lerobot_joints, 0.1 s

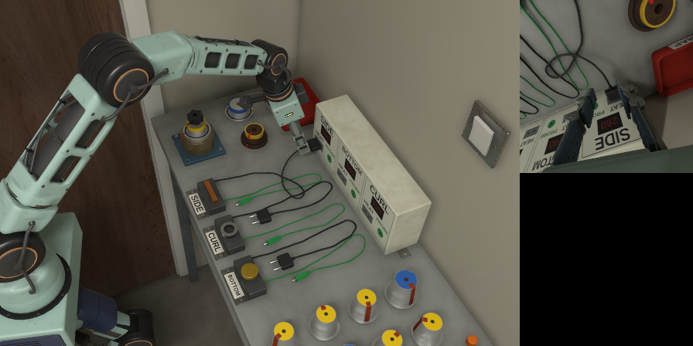R joints -26 41 8 80 -15 42 35, 612 324 91, 31 9 -95, -11 99 5, 41. Torso joints 330. Camera 386 -609 1083, 9 64 -76, 99 -14 0
{"j1.pos": -26.3, "j2.pos": 40.8, "j3.pos": 7.7, "j4.pos": 80.2, "j5.pos": -15.1, "j6.pos": 41.9, "j7.pos": 35.2, "grip.pos": 30, "t1.pos": 330.1}

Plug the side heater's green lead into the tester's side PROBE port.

{"j1.pos": -27.4, "j2.pos": 37.8, "j3.pos": 5.1, "j4.pos": 81.4, "j5.pos": -9.7, "j6.pos": 48.4, "j7.pos": 53.7, "grip.pos": 30, "t1.pos": 329.7}
